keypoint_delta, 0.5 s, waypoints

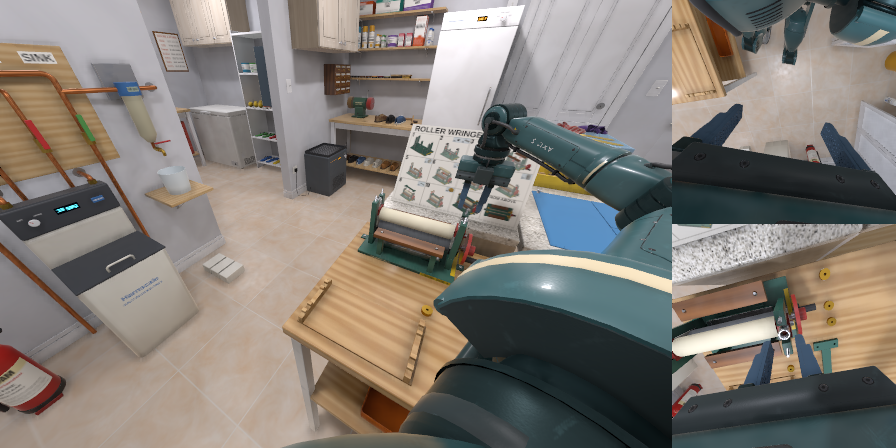R 356 295 518, 0 100 0, 87 0 -49, 31. L -241 93 15, 0 100 0, -78 0 -62, 110. Base. Head -39 34. Camera 511, 0 57 82, 100 0 0

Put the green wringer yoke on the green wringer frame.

R500494500500501500500500500 L500500500 B501501500
